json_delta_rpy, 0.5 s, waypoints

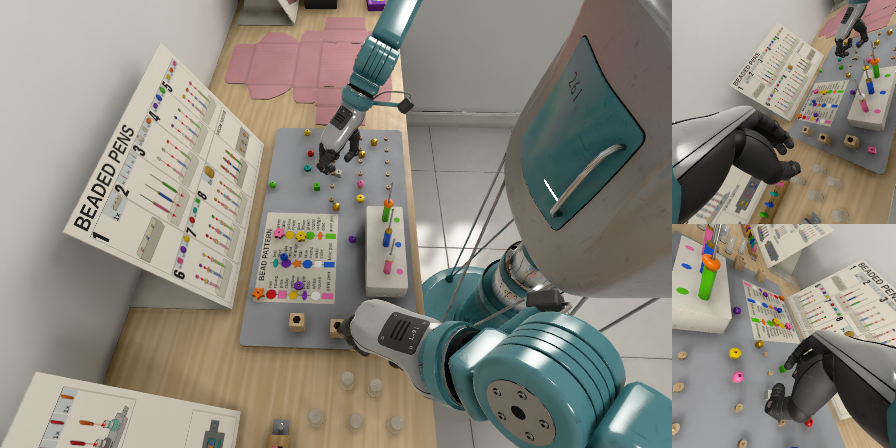R 453 -148 55, 0 0 -100, 72 69 0, 15, tips 18 26 106, 17 68 107, 7 43 74. L 392 280 212, 0 0 -100, -86 50 -1, 20, tips 15 -29 125, 24 -64 125, 7 -65 126. Base. Camera 438 398 660, 2 -55 -84, -100 -3 -1

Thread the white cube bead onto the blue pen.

{"right": {"position": {"x": 4.9, "y": -15.0, "z": -14.0}, "rotation": {"roll": 0.0, "pitch": 0.0, "yaw": 1.5}, "grip": 0.15, "thumb": {"thumb_x": -0.1, "thumb_y": 0.8, "thumb_z": 0.5}, "index": {"index_x": 0.0, "index_y": 0.1, "index_z": -0.1}, "middle": {"middle_x": 0.0, "middle_y": 0.0, "middle_z": 0.1}}, "left": {"position": {"x": 0.0, "y": 0.1, "z": -0.1}, "thumb": {"thumb_x": 0.0, "thumb_y": 0.4, "thumb_z": 0.0}, "index": {"index_x": 0.0, "index_y": -0.7, "index_z": 0.0}, "middle": {"middle_x": 0.0, "middle_y": -0.1, "middle_z": 0.0}}}
